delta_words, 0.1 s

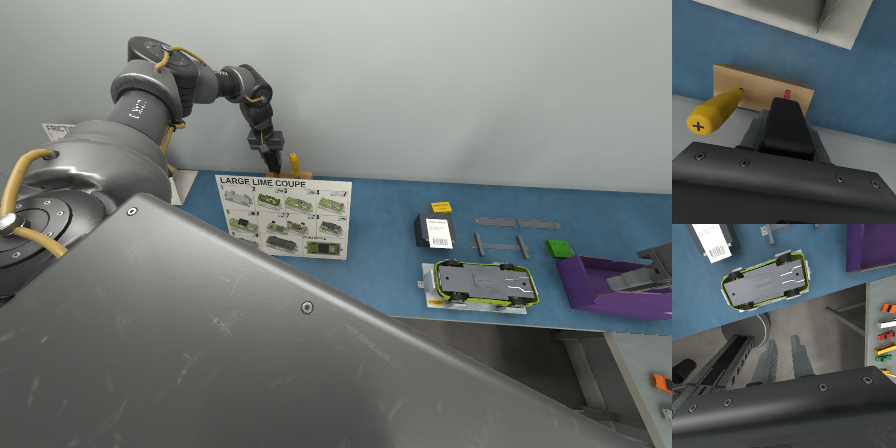R 511 396 101, 0 100 0, 99 0 -12, 20. L -240 632 629, 0 100 0, -100 0 5, 42. Base. Camera 1615, 0 87 49, 100 0 0

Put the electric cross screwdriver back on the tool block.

R right 0 L right 0 open 20 B500500500
